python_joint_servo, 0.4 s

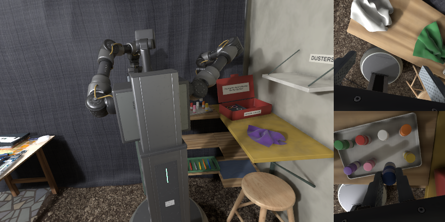R joints -24 126 21 119 -60 18 142, 440 -458 152, 14 0 -99, -2 -100 0, 21. L joints 134 -8 -123 64 -77 56 156, 554 25 294, 0 0 -100, 0 -100 0, 110. Torso joints 596. Base. Camera -803 112 548, 91 -20 -36, -25 -97 -8
right.servo_j([-0.419, 2.205, 0.358, 2.081, -1.051, 0.319, 2.479])
right.gripper.move(0.021)
left.servo_j([2.347, -0.145, -2.146, 1.119, -1.344, 0.980, 2.715])
left.gripper.move(0.110)
torso.move(0.596)
base.move(0.000, 0.000, 0.000)

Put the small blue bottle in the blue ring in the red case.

right.servo_j([-0.069, 2.053, 0.166, 2.201, -1.230, 0.340, 2.374])
right.gripper.move(0.013)
left.servo_j([2.346, -0.144, -2.145, 1.120, -1.344, 0.977, 2.716])
